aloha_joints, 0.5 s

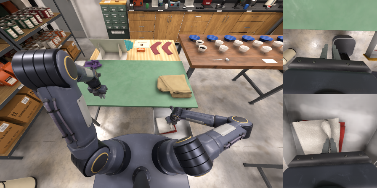R joints 68 81 46 119 61 -64 -130, 326 -264 724, 1 0 -100, 19 -98 0, 4. L joints -26 33 -47 106 5 46 -23, 437 294 991, 0 0 -100, -9 -100 0, 14. Torso joints 587. Base. Head 0 55. Camera 45 -1 1590, 57 0 -82, 0 -100 0
[-0.459, 0.571, -0.822, 1.842, 0.091, 0.794, -0.406, 0.12, 1.187, 1.413, 0.806, 2.082, 1.061, -1.121, -2.268, 0.03, 0.587, 0.000, 0.000, 0.000, 0.000, 0.960]

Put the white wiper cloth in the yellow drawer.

[-0.459, 0.571, -0.821, 1.842, 0.091, 0.794, -0.406, 0.12, 1.200, 1.446, 0.796, 2.051, 1.036, -1.117, -2.278, 0.00, 0.587, 0.000, 0.000, 0.000, 0.000, 0.960]
